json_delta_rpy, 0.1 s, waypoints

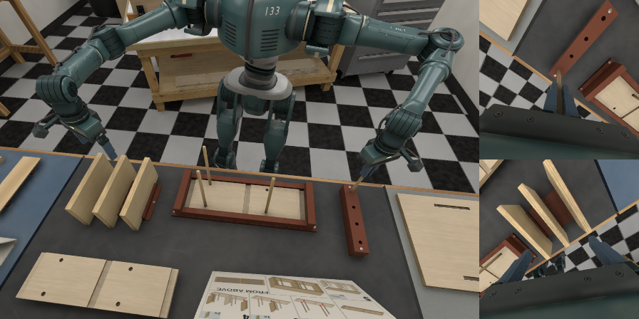R 567 -331 245, -1 -2 -100, -20 -98 2, 110. L 346 458 177, 0 0 -100, 61 -79 0, 9. Base. Camera 876 208 803, -57 -18 -80, -31 95 1

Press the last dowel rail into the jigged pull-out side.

{"right": {"position": {"x": 0.5, "y": 0.6, "z": 0.2}, "rotation": {"roll": 0.1, "pitch": -0.3, "yaw": 0.5}}, "left": {"position": {"x": 2.4, "y": -13.4, "z": 47.9}, "rotation": {"roll": -0.1, "pitch": 0.2, "yaw": 0.1}, "grip": 0.00}, "base": {"forward": 0.6, "left": 0.4, "turn_left": 0.0}}
